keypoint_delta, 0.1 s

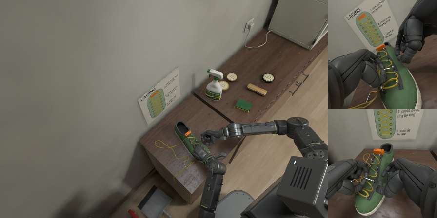R 113 1207 457, -51 71 -48, -62 8 78, 5, tips 15 27 91, 15 52 92, 5 36 62, -8 34 55, -18 32 50. L 75 1219 426, -13 90 43, 68 39 -62, 0, tips 15 -32 90, 17 -44 91, 6 -38 54, -9 -35 49, -18 -35 44. Base. Camera 1295, -9 86 50, 99 10 0

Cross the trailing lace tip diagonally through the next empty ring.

R500501498501500499495499506t500500500i500500500m500500500r500500500l500500500 L497503496508497509508497508t501496498i500503498m500500500r500500500l500500500 B500500500
